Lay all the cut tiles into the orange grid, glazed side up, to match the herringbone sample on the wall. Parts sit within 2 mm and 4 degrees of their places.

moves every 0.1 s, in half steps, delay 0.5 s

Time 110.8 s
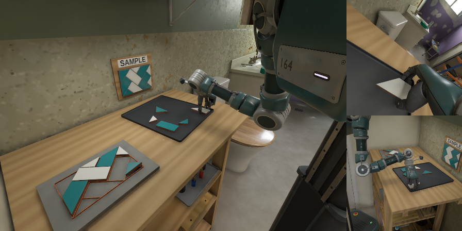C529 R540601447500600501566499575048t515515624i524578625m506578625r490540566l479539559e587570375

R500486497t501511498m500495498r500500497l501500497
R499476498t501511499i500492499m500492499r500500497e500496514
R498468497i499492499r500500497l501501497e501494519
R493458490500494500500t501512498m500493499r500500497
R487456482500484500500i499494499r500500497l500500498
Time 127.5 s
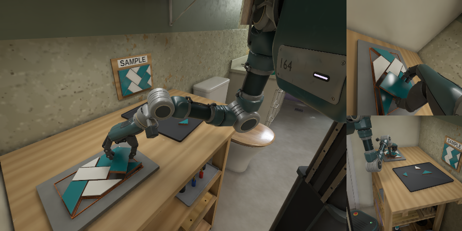C529 R455592347481598503402481492044t515517624i524576625m506576626r490543556l478542551e562574377

hold
R500500500498500501500
R498504501497500502500
R500508503
R500510500
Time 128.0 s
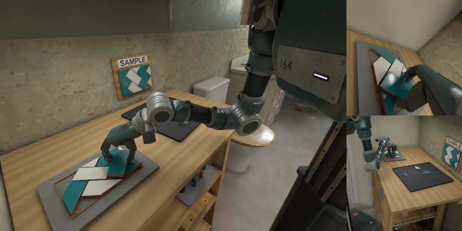C529 R454593345480598503402480494044t515517624i524576625m506576626r490543556l478542551e562575374

R503512498
R502514496
R502514496
R504510495
R506506491
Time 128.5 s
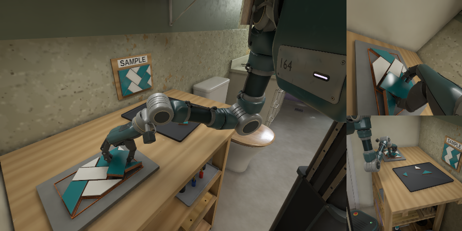C529 R454594346479598502402479494044t514517624i524576625m506576626r490543556l478542551e562574374

R506506491497500500500
R505508494494498499500t506511499
R505510494493498500500
R505510494
hold
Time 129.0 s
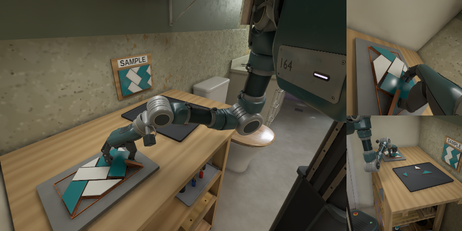C529 R454596346479598502402479494044t512517624i524576625m506577626r490543556l478542551e563574374

Rt508511499m500492498
hold
hold
R504506492497500500500
R504506492499500498500
